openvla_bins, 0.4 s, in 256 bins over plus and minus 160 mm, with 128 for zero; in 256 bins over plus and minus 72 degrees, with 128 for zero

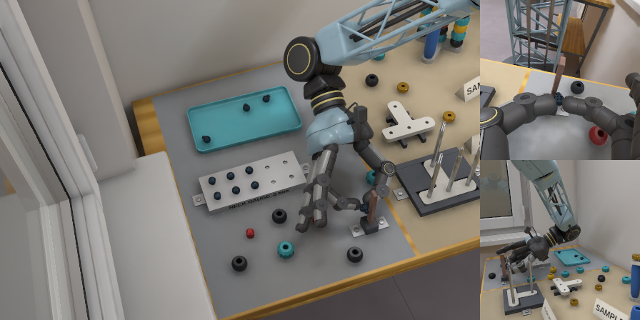R 211 79 1046, 28 94 -20, -93 22 -28, 7, tips 0 -17 159, 30 94 177, 0 13 161, -30 105 172. Base. Camera 1715, -8 -62 -78

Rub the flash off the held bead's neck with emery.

125 117 114 128 128 128 0 128 128 128 128 128 128 128 129 129 128 128 128 128 128 128
